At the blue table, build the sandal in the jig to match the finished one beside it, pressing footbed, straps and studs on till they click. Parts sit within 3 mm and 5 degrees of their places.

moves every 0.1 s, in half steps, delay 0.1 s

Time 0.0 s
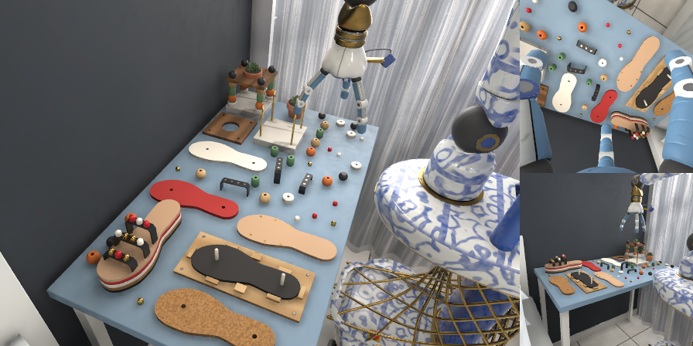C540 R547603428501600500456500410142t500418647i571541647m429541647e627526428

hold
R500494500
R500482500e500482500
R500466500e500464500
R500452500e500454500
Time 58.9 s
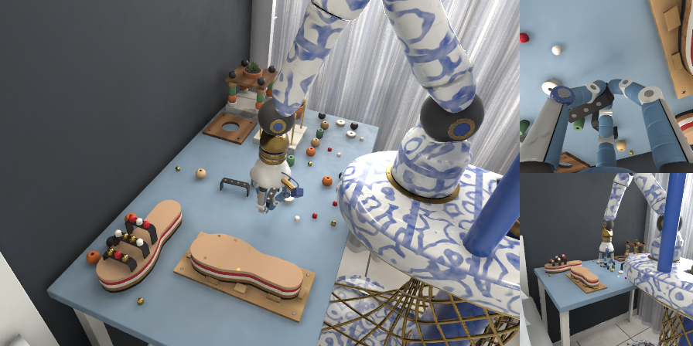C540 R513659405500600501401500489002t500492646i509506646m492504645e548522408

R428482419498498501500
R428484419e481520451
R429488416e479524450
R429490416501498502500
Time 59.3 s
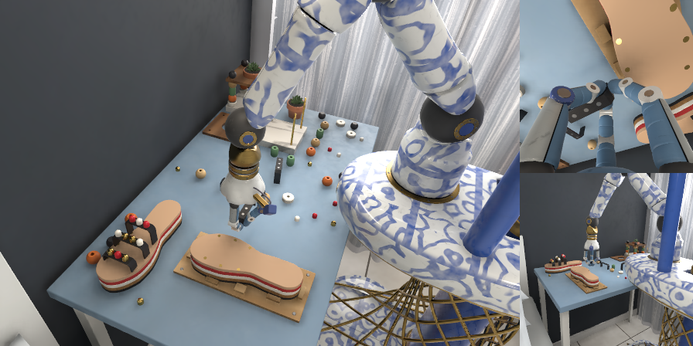C540 R498655388501600500401501488002t500492646i509505646m493504645e544525398

R434492423
R441494431
R455496448
R471498465
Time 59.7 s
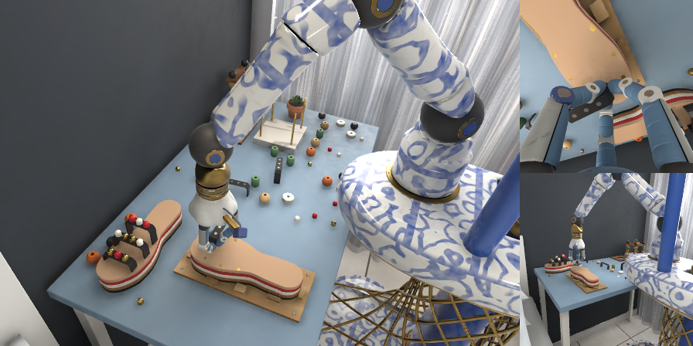C540 R484654373501600501401501487002t500492646i509505646m493504645e539532389

R486498484
hold
Ri490491493m507499497
hold
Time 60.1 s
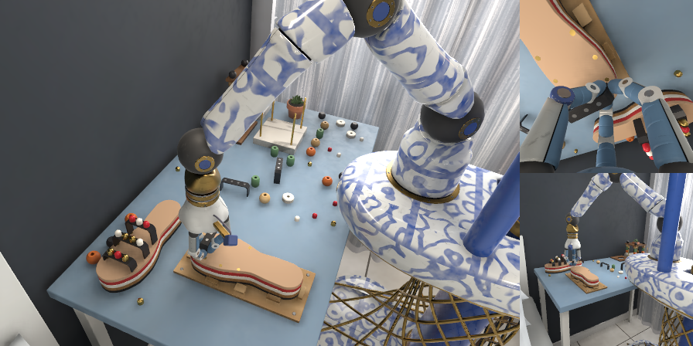C540 R482654370500600501401500487002t500492646i509505646m493504645e538535387

R501500502498498501500
R501504502496498501500t501506497i492492494m505500498
R501510504492498503500t501505498i493492495m504501499
R502516506489498504500i493493495m503501499
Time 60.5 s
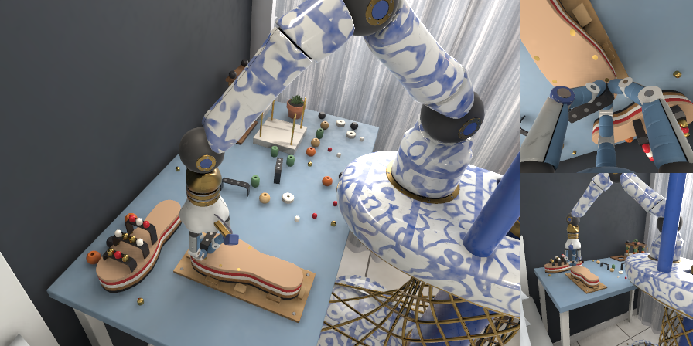C540 R482655370499600499401499486002t500492646i509505646m492504645e538534387

R504518505487498505500t501504498i494493496m503501500
R501518504491498503500i494494496m502501500
R501516502494500502500t501504498
R500510500
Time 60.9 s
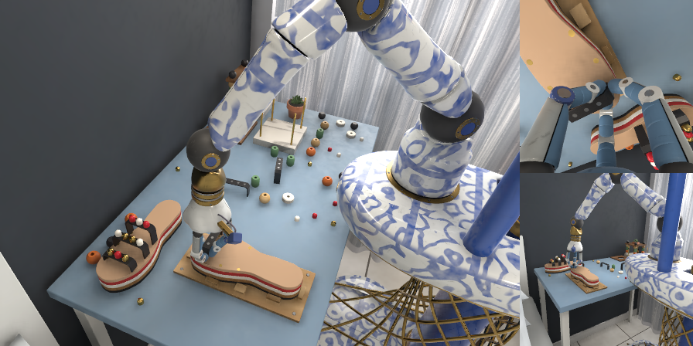C540 R482658371497600491401496485003t500491646i510505646m492504646e536535392

hold
hold
R501500502
R502500506t500502499i496496498
Rt500501500i499499499m501500500
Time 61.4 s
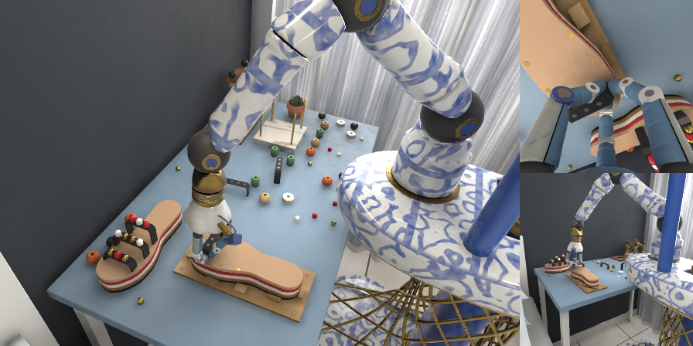C540 R482659371497600491401495486003t500492646i510505646m492504646e536535393

Rt500499500i500500499m499500500
Rt500498500i501500500m498501500
Rt500497500i501500500m497501500
Rt500497500i501501500m497502500
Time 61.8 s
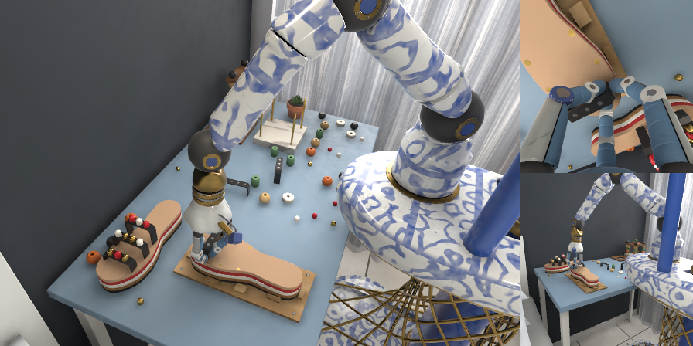C540 R482659371497600491401495486006t500490646i512507647m491505646e536535393

Rt500493500i504503499m494503500
Rt500487500i509505499m491505500
Rt500486501m492505501
Rt500489501i504502501
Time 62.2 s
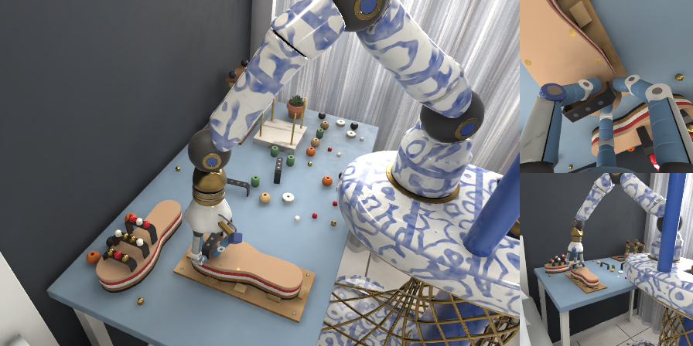C540 R482659371497600491401495486021t500481645i517510646m485508646e536535393

Rt500493501m497502501
Rt500501500i498499499m502499499
Rt500505499i495497498m504497498
hold
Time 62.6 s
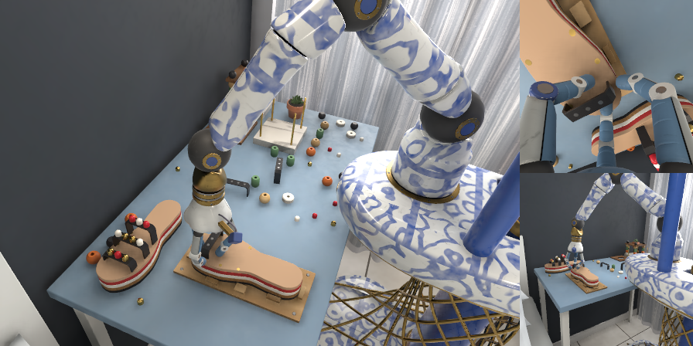C540 R482659371497600491401496486028t500476646i519511646m483510646e536535393

R500502500
R500498500t500504499i496498498m504498498
R500488500t500498502i503502502m495503502
R500476500
